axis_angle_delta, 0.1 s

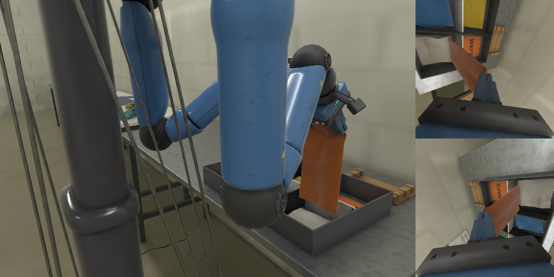R 454 -81 306, 66 12 -74, -75 -1 -66, 3. L 452 20 304, 65 -20 -74, 75 1 66, 3. Base. Camera -193 -548 512, 48 83 -29, 86 -51 -5

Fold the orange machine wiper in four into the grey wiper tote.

right position: 0.9 -0.1 -1.1; rotation: -0.02 0.98 -0.17 1.6; gripper: 0.0
left position: 0.9 -0.1 -1.1; rotation: -0.06 0.99 -0.12 1.5; gripper: 0.1
base: 0.0 0.0 0.0
